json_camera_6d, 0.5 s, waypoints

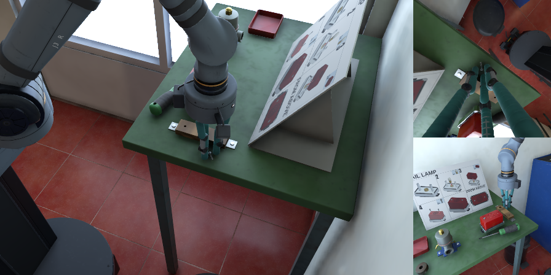R 5 26 880, -1 64 77, -53 64 -55, 19. Camera 706, 1 -64 -77
{"arm": {"position": [0.005, 0.026, 0.880], "rotation": [0.845, 0.418, -0.334, -0.535, 0.644, -0.547], "gripper": 0.019}}

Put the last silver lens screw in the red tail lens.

{"arm": {"position": [0.004, 0.027, 0.882], "rotation": [0.845, 0.420, -0.333, -0.535, 0.644, -0.547], "gripper": 0.010}}
